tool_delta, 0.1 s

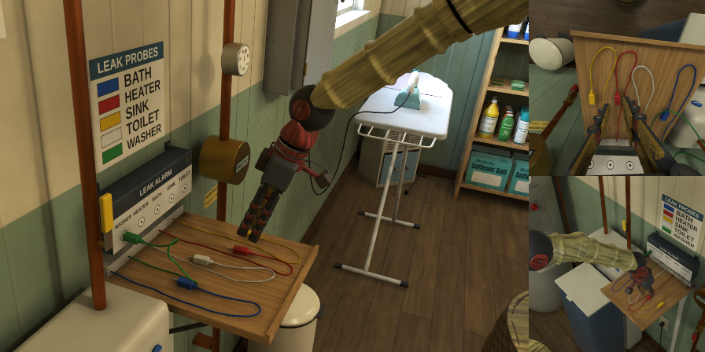R 14 518 848, -32 94 8, -23 0 -97, 26. Camera 589, 3 43 90, 100 -7 0

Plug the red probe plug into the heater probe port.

R505499514500500500500
